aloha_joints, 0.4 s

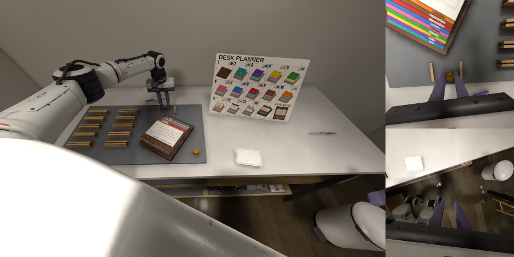R joints 119 74 -104 124 -76 97 -130, 350 -320 1031, 0 0 -100, 0 -100 0, 30. L joints 76 38 -84 46 84 -80 37, 593 404 827, 0 1 -100, -50 86 1, 25. Torso joints 379. Base. Head 24 52. Camera 139 31 1341, 57 25 -78, 41 -91 0
[1.318, 0.671, -1.471, 0.795, 1.464, -1.392, 0.650, 0.19, 2.071, 1.294, -1.815, 2.165, -1.328, 1.692, -2.272, 0.23, 0.379, 0.000, 0.000, 0.000, 0.420, 0.900]

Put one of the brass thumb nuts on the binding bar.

[1.394, 0.868, -1.485, 1.132, 1.487, -1.476, 1.025, 0.00, 2.069, 1.294, -1.816, 2.167, -1.330, 1.690, -2.271, 0.23, 0.380, 0.000, 0.000, 0.000, 0.420, 0.899]
